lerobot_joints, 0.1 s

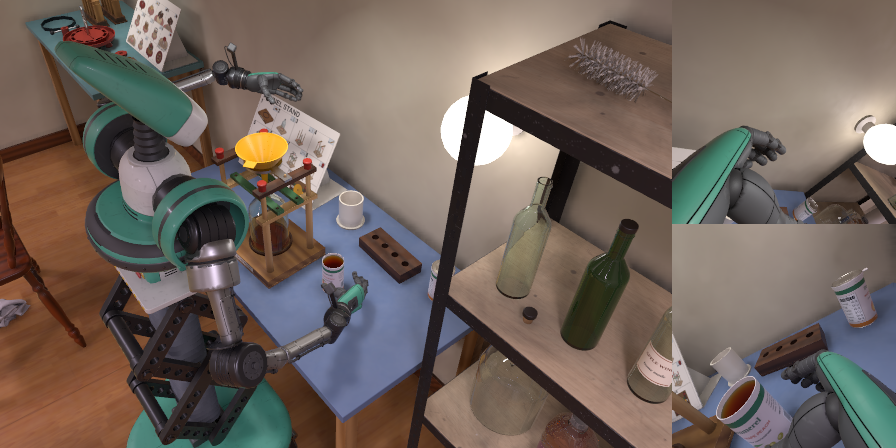R joints -16 35 -12 93 134 -24 -35, 414 -182 808, 24 91 -34, 97 -25 2, 86, tips 15 -4 124, 21 95 127, 4 98 125, -12 99 121, -27 97 106. L joints 32 70 -22 99 136 -42 21, 524 235 1192, 0 -98 -21, -100 0 0, 84, tips 15 3 125, 21 -97 126, 4 -96 126, -12 -97 122, -28 -96 107. Torso joints 325. Base. Camera -311 -1083 2045, 46 59 -66, 79 -61 1
{"right_j1.pos": -15.7, "right_j2.pos": 35.3, "right_j3.pos": -11.9, "right_j4.pos": 92.9, "right_j5.pos": 134.4, "right_j6.pos": -23.9, "right_j7.pos": -34.7, "right_grip.pos": 89, "right_thumb_x.pos": 14.9, "right_thumb_y.pos": -4.4, "right_thumb_z.pos": 124.3, "right_index_x.pos": 20.9, "right_index_y.pos": 95.0, "right_index_z.pos": 127.3, "right_middle_x.pos": 4.4, "right_middle_y.pos": 97.7, "right_middle_z.pos": 125.2, "right_ring_x.pos": -12.1, "right_ring_y.pos": 99.1, "right_ring_z.pos": 121.3, "right_little_x.pos": -27.5, "right_little_y.pos": 97.4, "right_little_z.pos": 105.9, "left_j1.pos": 32.4, "left_j2.pos": 70.4, "left_j3.pos": -22.4, "left_j4.pos": 99.2, "left_j5.pos": 135.7, "left_j6.pos": -41.6, "left_j7.pos": 21.5, "left_grip.pos": 88, "left_thumb_x.pos": 15.2, "left_thumb_y.pos": 2.8, "left_thumb_z.pos": 124.6, "left_index_x.pos": 21.0, "left_index_y.pos": -96.5, "left_index_z.pos": 125.7, "left_middle_x.pos": 3.6, "left_middle_y.pos": -96.3, "left_middle_z.pos": 125.8, "left_ring_x.pos": -12.5, "left_ring_y.pos": -96.8, "left_ring_z.pos": 121.6, "left_little_x.pos": -27.9, "left_little_y.pos": -96.1, "left_little_z.pos": 106.6, "t1.pos": 325.2, "forward.pos": 0.0, "left.pos": 0.0, "turn_left.pos": 0.0}

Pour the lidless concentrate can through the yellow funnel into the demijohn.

{"right_j1.pos": -13.5, "right_j2.pos": 33.2, "right_j3.pos": -14.3, "right_j4.pos": 91.8, "right_j5.pos": 132.8, "right_j6.pos": -22.3, "right_j7.pos": -34.8, "right_grip.pos": 90, "right_thumb_x.pos": 15.0, "right_thumb_y.pos": -4.5, "right_thumb_z.pos": 124.4, "right_index_x.pos": 20.6, "right_index_y.pos": 99.1, "right_index_z.pos": 125.0, "right_middle_x.pos": 4.4, "right_middle_y.pos": 97.9, "right_middle_z.pos": 125.2, "right_ring_x.pos": -12.1, "right_ring_y.pos": 99.0, "right_ring_z.pos": 121.3, "right_little_x.pos": -27.8, "right_little_y.pos": 99.3, "right_little_z.pos": 105.6, "left_j1.pos": 32.4, "left_j2.pos": 70.3, "left_j3.pos": -22.4, "left_j4.pos": 99.1, "left_j5.pos": 135.7, "left_j6.pos": -41.6, "left_j7.pos": 21.4, "left_grip.pos": 88, "left_thumb_x.pos": 15.7, "left_thumb_y.pos": 3.2, "left_thumb_z.pos": 124.5, "left_index_x.pos": 21.1, "left_index_y.pos": -97.1, "left_index_z.pos": 125.8, "left_middle_x.pos": 4.4, "left_middle_y.pos": -97.0, "left_middle_z.pos": 125.7, "left_ring_x.pos": -12.9, "left_ring_y.pos": -96.5, "left_ring_z.pos": 121.6, "left_little_x.pos": -28.1, "left_little_y.pos": -97.2, "left_little_z.pos": 106.4, "t1.pos": 325.2, "forward.pos": 0.0, "left.pos": 0.0, "turn_left.pos": 0.0}
